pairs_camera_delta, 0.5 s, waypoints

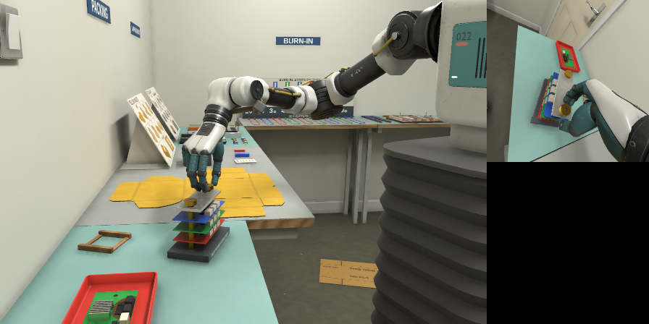R -80 48 958, 0 97 23, -48 20 -85, 36, tips 15 21 124, 23 72 125, 7 72 125, -10 40 66, -21 39 59. Base. Camera 1190, 0 -97 -22

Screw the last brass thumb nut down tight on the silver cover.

position x=+0 y=+0 z=-1 grip=-17 thumb thumb_x=+1 thumb_y=+10 thumb_z=-1 index index_x=+0 index_y=-7 index_z=+0 middle middle_x=+0 middle_y=-7 middle_z=-1 ring ring_x=+0 ring_y=+0 ring_z=+0 little little_x=+0 little_y=+0 little_z=+0 | base forward=+0 left=+0 turn_left=+0.0
